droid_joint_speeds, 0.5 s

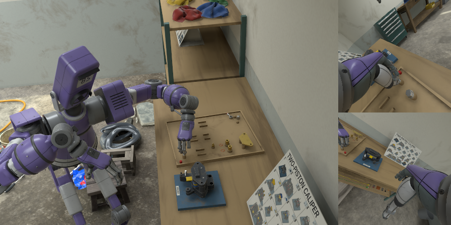R joints 130 42 -65 111 -88 81 -156, 482 -54 1089, 0 1 -100, 67 74 0, 96, tips 15 -12 123, 21 106 124, 4 106 125, -13 107 122. L joints -26 57 64 122 106 -71 -47, 320 396 878, 5 -5 -100, -70 71 -7, 6, tips 16 -38 124, 24 -60 125, 6 -58 125, -10 -40 62. Torso joints 345. Base. Camera 1479 -371 2014, -71 43 -55, 56 83 -7

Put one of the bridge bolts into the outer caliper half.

[0.00, 0.00, 0.00, 0.00, 0.00, 0.00, 0.00, 0.00, 0.000, 0.000, 0.000, 0.000, 0.000, 0.000, 0.000, 0.000, 0.000, 0.000, 0.000, 0.000, 0.02, 0.02, 0.11, 0.01, 0.05, -0.10, 0.08, 1.00, 0.000, 0.003, 0.001, 0.000, 0.000, 0.000, 0.000, 0.000, 0.000, 0.000, -0.001, -0.006, 0.000, 0.000, 0.000, 0.000]
